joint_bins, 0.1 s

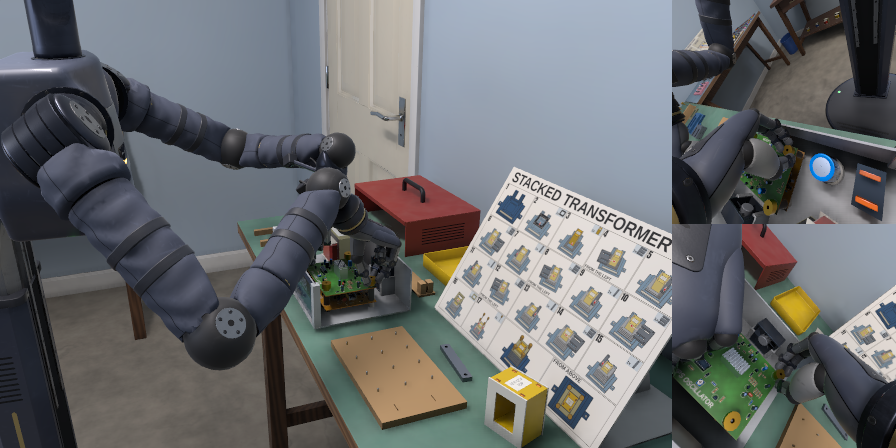R joints 35 29 -41 109 31 -81 26, 544 -111 891, 0 0 -100, 93 36 0, 8, tips 12 34 124, 24 59 124, 5 56 123, -10 42 56, -22 42 51. L joints 57 20 -63 86 94 -88 -71, 450 7 892, 0 0 -100, 63 78 0, 9, tips 16 -34 124, 24 -60 124, 6 -56 123, -10 -42 56, -22 -42 51. Torso joints 707. Base. Camera 244 -1077 1397, 22 90 -37, 97 -24 -2

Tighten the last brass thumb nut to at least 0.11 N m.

128 128 128 128 128 128 128 29 128 126 128 128 129 128 128 129 128 128 128 128 128 128 128 128 128 128 129 128 128 128 32 128 129 128 128 126 128 128 127 128 128 128 128 128 128 128 128 128 128 128
